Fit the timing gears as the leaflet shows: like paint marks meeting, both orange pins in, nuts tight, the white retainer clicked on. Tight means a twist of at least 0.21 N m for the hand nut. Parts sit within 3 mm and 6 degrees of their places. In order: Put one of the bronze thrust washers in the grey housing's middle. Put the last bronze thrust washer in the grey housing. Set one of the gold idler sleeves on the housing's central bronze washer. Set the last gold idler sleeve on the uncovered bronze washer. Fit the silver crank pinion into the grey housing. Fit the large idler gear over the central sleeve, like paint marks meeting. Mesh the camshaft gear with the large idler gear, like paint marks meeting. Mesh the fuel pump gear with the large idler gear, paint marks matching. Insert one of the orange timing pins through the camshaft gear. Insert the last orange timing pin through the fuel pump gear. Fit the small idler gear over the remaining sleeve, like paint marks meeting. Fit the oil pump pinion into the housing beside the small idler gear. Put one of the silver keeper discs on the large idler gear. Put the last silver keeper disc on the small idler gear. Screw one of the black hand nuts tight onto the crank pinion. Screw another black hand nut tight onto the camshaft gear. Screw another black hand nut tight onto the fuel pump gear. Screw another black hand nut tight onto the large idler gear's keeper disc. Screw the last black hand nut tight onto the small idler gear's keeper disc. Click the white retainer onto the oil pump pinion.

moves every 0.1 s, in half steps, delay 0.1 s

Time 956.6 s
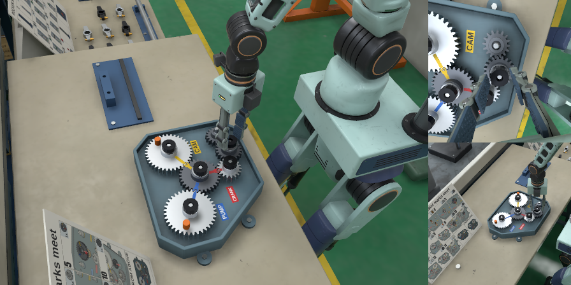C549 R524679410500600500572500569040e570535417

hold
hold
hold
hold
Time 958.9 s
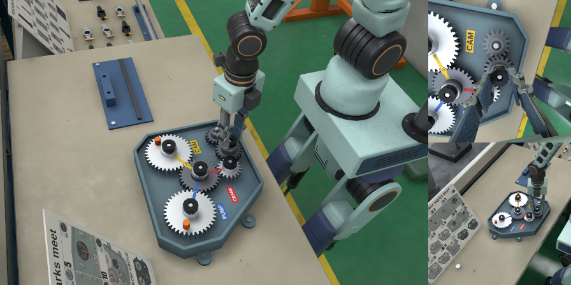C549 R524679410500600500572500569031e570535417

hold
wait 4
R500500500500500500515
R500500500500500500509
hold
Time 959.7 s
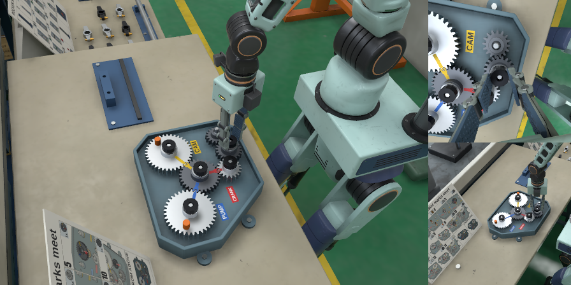C549 R524679410500600500572500569035e570535417

hold
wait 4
R500500500500500500478
hold
hold
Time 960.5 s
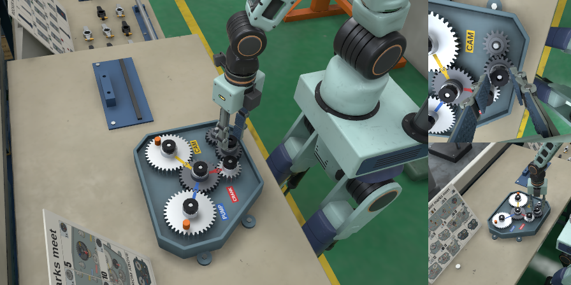C549 R524679410500600500572500569035e570535417

hold
hold
hold
hold
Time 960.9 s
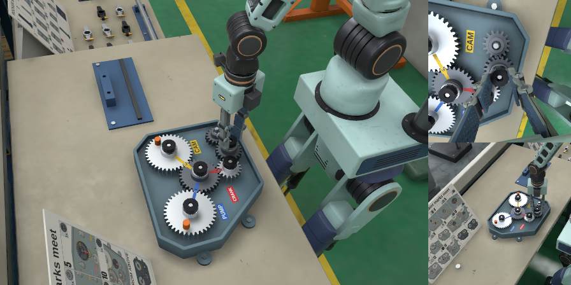C549 R524679410500600500572500569031e570535417

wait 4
R500500500500500500514
R500500500500500500509
hold
hold
hold
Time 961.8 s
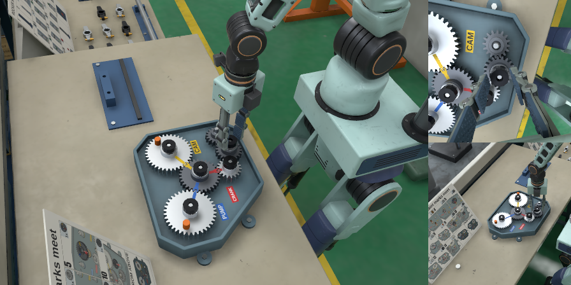C549 R524679410500600500572500569040e570535417

hold
hold
hold
R500500500500500500478
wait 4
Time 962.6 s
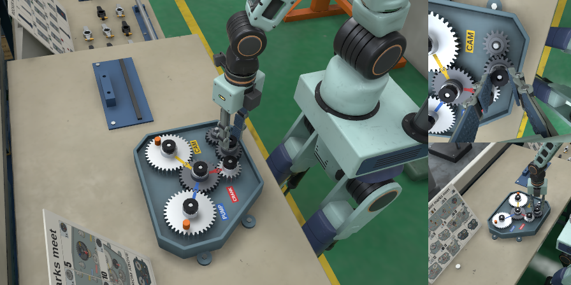C549 R524679410500600500572500569032e570535417

hold
hold
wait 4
R500500500500500500515
R500500500500500500509
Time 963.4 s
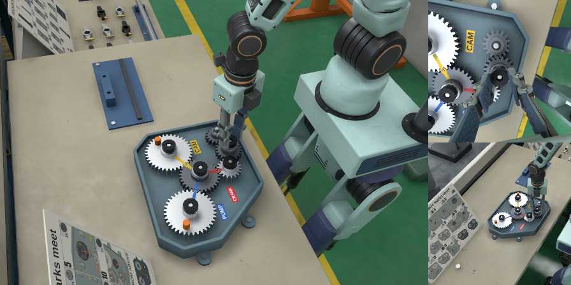C549 R524679410500600500572500569031e570535417

hold
hold
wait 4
R500500500500500500478
hold
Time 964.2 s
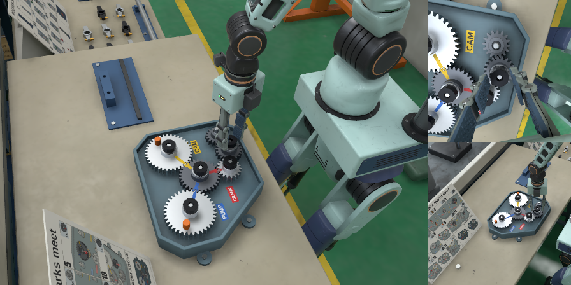C549 R524679410500600500572500569040e570535417

hold
hold
hold
hold
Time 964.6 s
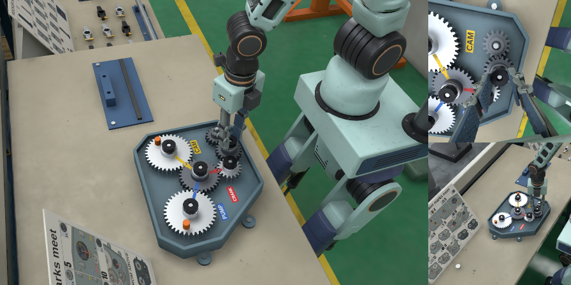C549 R524679410500600500572500569032e570535417

hold
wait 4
R500500500500500500515
R500500500500500500509
hold
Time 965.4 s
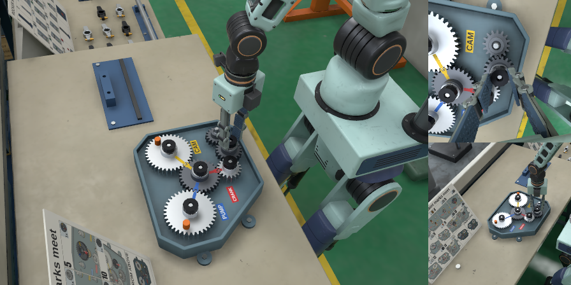C549 R524679410500600500572500569035e570535417

hold
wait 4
R500500500500500500478
hold
hold
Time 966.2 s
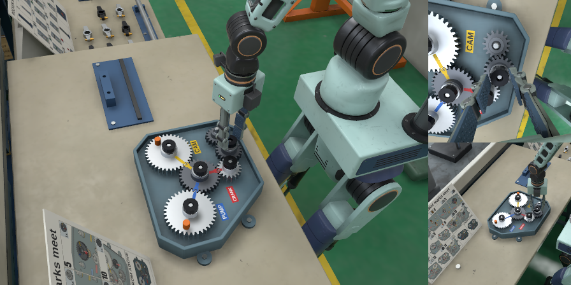C549 R524679410500600500572500569033e570535417

hold
hold
hold
hold
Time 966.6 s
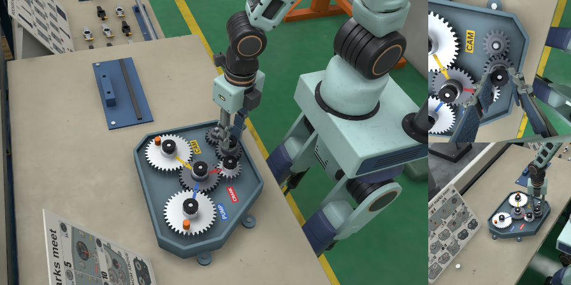C549 R524679410500600500572500569031e570535417

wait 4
R500500500500500500514
R500500500500500500509
hold
hold
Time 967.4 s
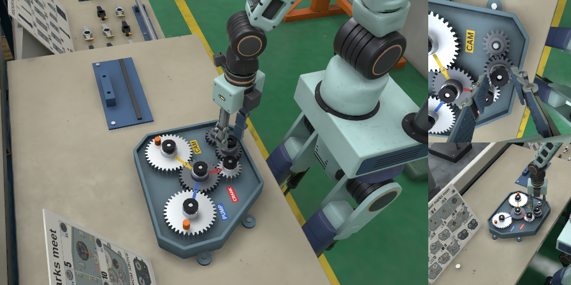C549 R524679410500600500572500569046e570535417

hold
hold
hold
hold
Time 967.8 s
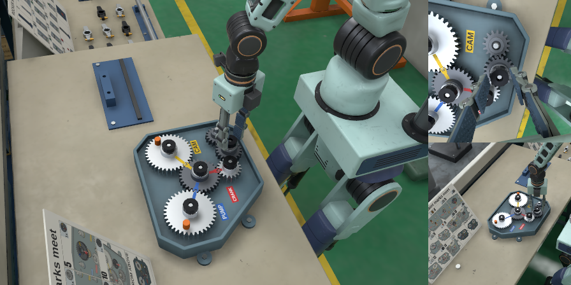C549 R524679410500600500572500569040e570535417

hold
hold
hold
hold
R500500500500500500478
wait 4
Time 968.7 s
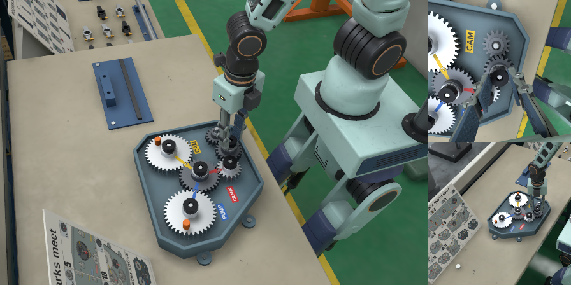C549 R524679410500600500572500569032e570535417

hold
hold
hold
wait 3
R500500500500500500515
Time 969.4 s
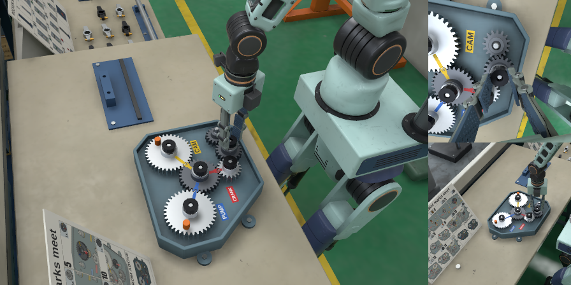C549 R524679410500600500572500569031e570535417

R500500500500500500509
hold
hold
hold
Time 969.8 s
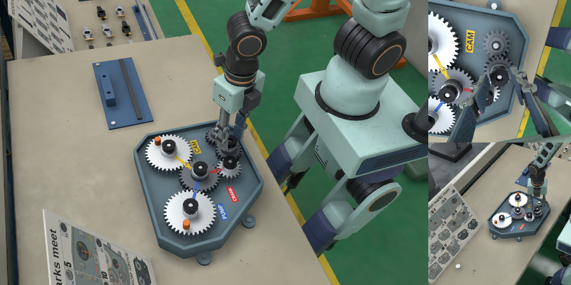C549 R524679410500600500572500569040e570535417

hold
hold
hold
R500500500500500500478
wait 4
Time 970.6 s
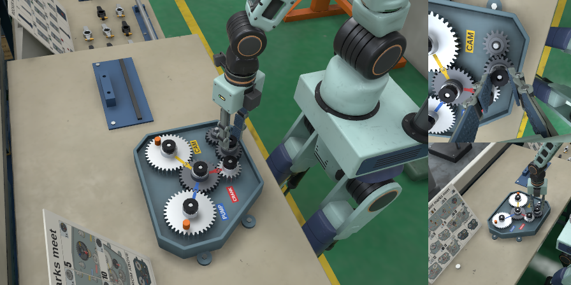C549 R524679410500600500572500569032e570535417

hold
hold
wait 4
R500500500500500500514
R500500500500500500509
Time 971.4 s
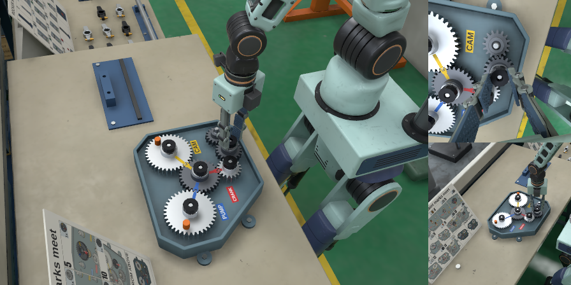C549 R524679410500600500572500569031e570535417

hold
hold
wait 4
R500500500500500500478
hold
